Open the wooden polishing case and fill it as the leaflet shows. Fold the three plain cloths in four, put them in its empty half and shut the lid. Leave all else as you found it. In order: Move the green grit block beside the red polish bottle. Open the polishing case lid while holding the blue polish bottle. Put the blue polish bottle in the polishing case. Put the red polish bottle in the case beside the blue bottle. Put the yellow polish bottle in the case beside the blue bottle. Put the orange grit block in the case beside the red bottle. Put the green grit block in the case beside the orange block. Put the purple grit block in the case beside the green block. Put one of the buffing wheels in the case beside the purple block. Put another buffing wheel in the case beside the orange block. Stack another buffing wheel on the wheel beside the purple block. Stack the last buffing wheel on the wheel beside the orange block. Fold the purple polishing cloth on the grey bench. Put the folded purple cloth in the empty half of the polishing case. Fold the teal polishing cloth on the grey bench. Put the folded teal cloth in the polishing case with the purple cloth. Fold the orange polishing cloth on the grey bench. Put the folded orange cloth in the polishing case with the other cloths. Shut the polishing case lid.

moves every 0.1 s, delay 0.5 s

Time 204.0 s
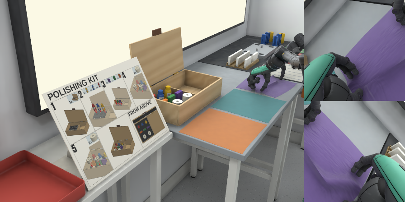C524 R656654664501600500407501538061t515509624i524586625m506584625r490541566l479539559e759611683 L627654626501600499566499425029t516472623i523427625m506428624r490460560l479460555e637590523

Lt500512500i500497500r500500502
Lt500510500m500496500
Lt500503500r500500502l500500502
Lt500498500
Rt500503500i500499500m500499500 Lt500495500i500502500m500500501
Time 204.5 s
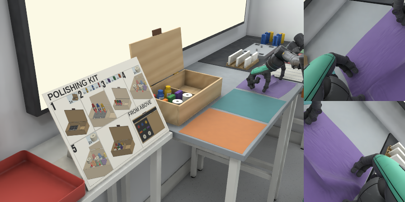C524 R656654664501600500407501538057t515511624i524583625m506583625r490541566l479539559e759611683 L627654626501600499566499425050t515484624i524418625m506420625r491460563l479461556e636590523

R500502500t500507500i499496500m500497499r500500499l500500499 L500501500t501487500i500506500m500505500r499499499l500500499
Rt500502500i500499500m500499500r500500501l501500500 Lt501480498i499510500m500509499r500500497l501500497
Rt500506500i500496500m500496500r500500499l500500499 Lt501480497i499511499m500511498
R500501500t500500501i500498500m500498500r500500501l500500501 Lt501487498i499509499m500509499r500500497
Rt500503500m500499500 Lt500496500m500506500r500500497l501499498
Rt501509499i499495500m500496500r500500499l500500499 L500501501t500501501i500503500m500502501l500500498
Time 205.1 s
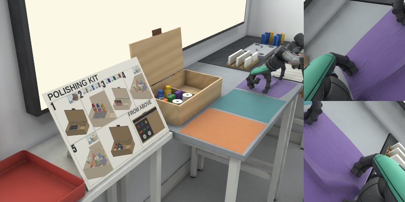C524 R656654664501600500407501538055t515512624i524582625m506582625r490541566l479539559e759611683 L627654626501600499566499425057t515490624i524418625m506418625r491460566l479461559e636590523

R500501500t501516497i499491499m500493499r500500497l501500497 Lt499505502i500500501m500499501r500500499l500500499
Rt501517497i499490499m500491499 Lt499509501i501496501m500495501r500500502l500500502
R500501500t500510498r500500497l501501497 Lt499512501i501493501m500493501l500500503
R500501500t500502500i500496500r500500497 Lt500511501l500500503
Rt500497501l501501498 Lt500509501i500494501r500500502
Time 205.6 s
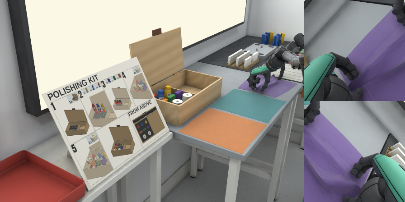C524 R656654664501600499407501538046t515518624i524579625m506579625r490541566l478539560e759611683 L627654626501600499566499425025t516470623i523430624m506431624r490460561l479460555e637590523

Rt500495502m500500501r500500497l500500498 Lm500498501r500500502l500500502
Rr499501498l500501498 Lt500505500
Rt499496502i500500501l500501499 Lt501503500i500497500m500499500r500500502
Rr500501501l500500501
Rr500500502l500499502 Lt501500501
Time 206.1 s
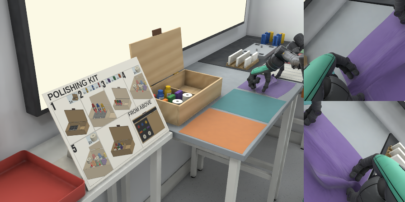C524 R656654663501600499407501538022t516533622i523569624m506570624r490541561l479540555e759611683 L627654626501600499566499425041t515481624i524425625m506425625r490460563l479460557e636590523

Rt500499500i500499500m500499500r500500503l500499503 Lt500499500i500500499
Rr500499503 Lt500494500i500503500m500503500r500499499
Rl500500502 Lt500489498i500506499m500505499r500500497l500500497
Rr500500502 Lt501487499i499507500m500506499
Rl501500501 Lt501491499r500500497l501500497
Rr500500501 Lt500497500i500503500r500500497l501499498
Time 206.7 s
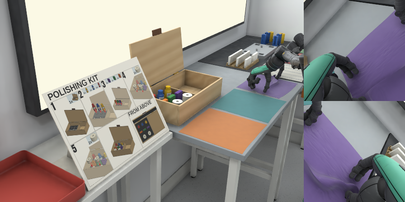C524 R656654663501600499407501538027t515528624i523569625m506570625r490541561l478540555e759611683 L627654626501600499566499425048t515485625i524422625m506423625r491460566l479460559e636590523

Rl501500501 Li500503500m500502500l501499498
L500501499t500501500r499499497l500500498
Rt500499500i501500500r500500501 Lt500502500i500501500m500500501r499499499l500500499
Rt500497500i500502500m500501500l500500501 Lt500506501i500496500m500496501r500500502l500501501
Rt500495500i500503500m500502500r500500501 Lt500511501i500492500m500491501r500501503
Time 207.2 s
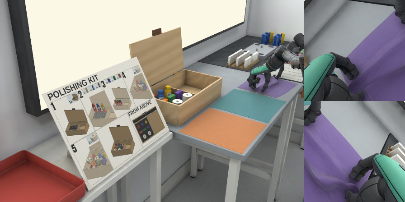C524 R656654663501600499407501538026t515527624i523568625m506569625r490541564l479540558e759611683 L627654626501600499566499425030t515474623i523429625m506429624r491460561l479460555e636590524

Rt500495500i500504500m500503500r500500501l500499501 Lt500512501i500490501m500490501r500500506l501502503
Rt500495501 Lt500511500i500492500m500491500r500499504l500502503
R500501501t500496501i500504501 Lt500508500i500496500m500493500r500499503l500501502
Rm500501501 Lt500506500m500495500l500500502
Lt500501500
Rt500495500i500505500m500503500 Lt500501500i500496500m500494500
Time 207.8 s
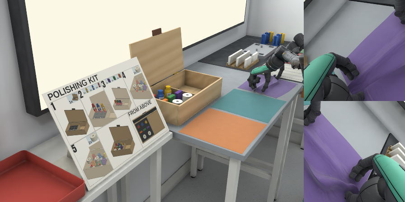C524 R656654663501600499407501538030t515525624i523569625m506570625r490541565l479540559e759611683 L627654626501600499566499425040t515480624i524425625m506425625r490460562l479461555e636590523

Rt500495500i501505500m500503500 L499501500l500499501
Rt500493500i501507500m500505500 Lt500503500i500493500m500492500
R500502501t500493499i501507500m500504500 L499501499i500494500m500494501
Rm500504500 Lt500503500
Ri500504500m500503500
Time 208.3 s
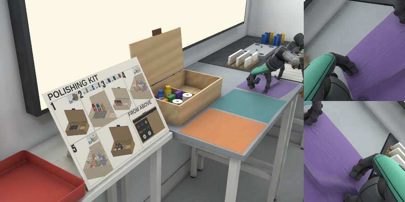C524 R656654663501600499407501538037t515521625i523572626m506572625r490540566l479539559e759611683 L627654626501600499566499425056t515490624i524419625m506418625r490460566l479462559e637590523

Rt500499500i500505500m500506500 Lt500503500m500496500
R499501501t500501501
Rt500498501i500507500m500508501 Lt500505500i500498500m500494500
Ri499506500 L499501500m500496501
R500501501m500505501
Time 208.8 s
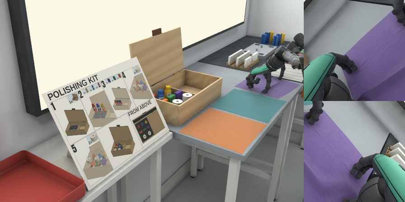C524 R656654664501600500407501538052t515512624i524580625m506578625r490540566l479539559e759611683 L627654626500600499566499425066t515492624i524412625m506411625r490459566l479461560e637590523

Ri500499500 Lt500501500
Rt500497500i500499500m500506500 Lt500503500i500497500m500497500
Ri500498500m500506500 Lm500497500
R500502501t500495500i500502500m500509500 L499502499t500504500i500495500m500495500
Lt500503500m500495500
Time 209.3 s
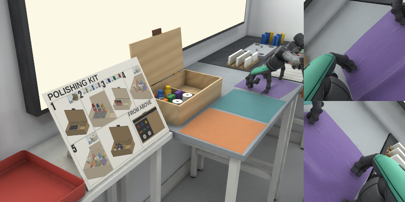C524 R656654664501600500407501538060t515511625i524588625m506584625r490540566l479539559e759611683 L627654626500600500566499425074t515497624i524410625m506406625r490459566l479461560e637590523

R500501501t500496499 Lm500496501
Rt500495499 Li500499500
R499501501t501494499i500503500m500505500 Lt500503500i500497500m500496500
R499501501500500500500t500497500 Lm500496500
Rt500496500i500505500m500506500 Lt500504500i500496500m500495500
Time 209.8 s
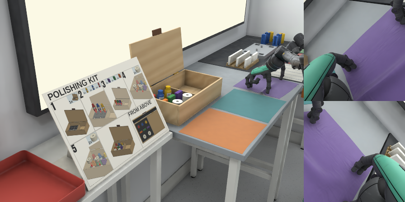C524 R656654664501600500407501538068t515507625i524588625m506591625r490540566l479539559e759611683 L627654625500600500566500425084t515502624i524405625m506402625r490459566l479461560e637590523

R500501501 L499501500t500503500i500497500m500496500
Rm500503501
Ri500501500m500501501
Rm500499501 L500501500m500500501
Rm500498501
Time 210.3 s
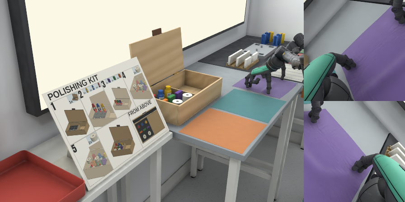C524 R656654664501600500407501538080t515500624i524593625m506597625r490540566l479539559e759611683 L627654625500600500566500425092t515506624i524400625m507397625r490459566l479461560e637590523

Lm500501501
Rm500497500
Rm500496500 Lm499502500
Lm499503500
R500500500m500496500 L500500500
R500498500t500501500i500499500m500495500 L500498500t500499500i500501500
R500496500 L500496500m500504500
R499495500500501500500t500503500i500498500m500497500 L499495500t500497500i500503500m500503500
Ri500498500 L499496501500501500500i500502500m500501500
R500498499500501500500t500504500i500498500m500498500 Lt500492501i500504501m500503500r500500499l500500499
R500499500500501500500t500505501 L499499501500501500500t500496500i500504500m500505500r500501500l501500500
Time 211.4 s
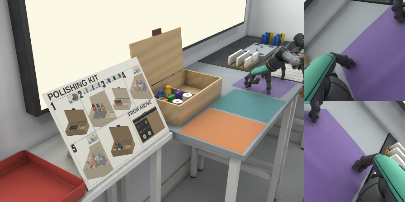C524 R656654665501600500407501538080t515499624i524594625m506594625r490540566l479539559e759611683 L627654625501600499566499425094t515507624i524399625m506397625r490459566l479461560e637590522

Rt500509501i500496501m500496500r500500499l500501499 L499500501500501500500t500495501m500503500r500500499
R500500500500501500500t500503500i500496500m500497500r500500501l500501500 L499500501t500500499i500500499r500500501l500500501
R500500499500501500500t500505500i500497500r500500499 L499500501500501500500t500496500i500504500m500505500
R500500499500501500500t500499499i500501499m500499500r500500501l500500501 L499500500500501500500i500506500
R500500500500501500500t500502500i500497500m500496500 L499499500500502500500t500495500
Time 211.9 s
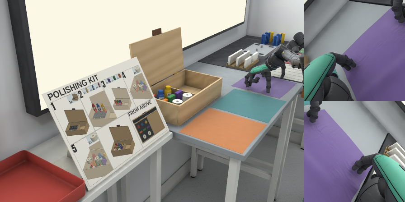C524 R656653665501600500408501539072t515504624i524592625m506590625r490540566l479539559e759611683 L626653625501600499566499425083t515501625i524404626m506402625r490460565l479461559e636590523

R500500500500502500500t500503500i500498500m500497500 L499500500t500496500i500505500m501505500
Rt500502500m500499500 L499500501t500496500i500505500m501505500
Rt500501500m500499500 L499500501500501500500t500496500i500505500m500505500
R500500500500501500500t500505500i500497500m500497500r500500499l501500499 Lt500496500i500505500m500505500
Rt500501500i500498500m500498500r499500500l501500500 L499499501t500496500i500505500m500505500
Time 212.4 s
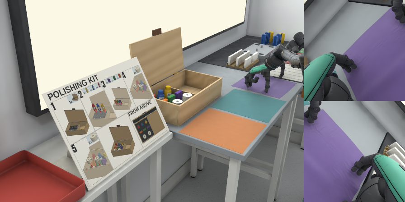C524 R656653665501600500409501540064t515509624i524588625m506587625r490540566l478539560e758611683 L626653626501600499564499423072t515496625i524411625m506408625r490460566l478461560e636589523

R500500500500501501500t500504500i500495500m500495500 L499500501500501500500t500496500i500505500m500505500
R500500500500501501500i500495500m500495500 L499500501t500496500i500505500m500505500
R500500500500501500500t500503500i500495500m500495500 L499500500501501500500t500496500m500505500
R500501500t500501500i500499500m500499500r501500500 L500500500501501501500t500496500m500504500
R500502499t500507499i500497499m500497499r501500499l500500499 L500502500t500498500i500501500m500501500
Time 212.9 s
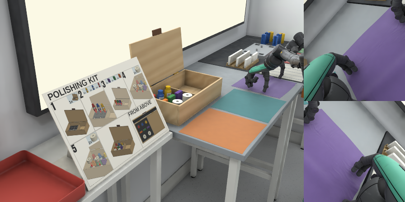C524 R656653665501600500409501542056t515513624i524585625m506583625r490540566l479539559e758611683 L625653626501600499563499422060t515491624i524417625m506415625r490460566l478461560e636589523

R501503499t500501500i500499500m500499500r501500500l500499500 L500503500t500492499i500505500m500504499r500500498l501500498
R501503500t500506500i500496500m500496500r500500499l500500499 L500504500t500499500i500501500m500501500r499500500l501500500
R500503500t500497501i500499501m500501501r499500500l500500501 L500503500i500499500
R500502500t500498500m500501500 Lr500500501
Rt500496500i500501500 L500502500m500499500
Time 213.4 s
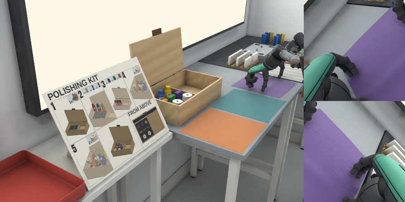C524 R655653665501600500410501544047t515516624i524579625m506578625r490540566l479539560e758612683 L625653627500600500562500421048t515485624i524422625m506422625r490460566l478461560e636589523

hold
Rt500498500 Lt500502500
hold
hold
hold
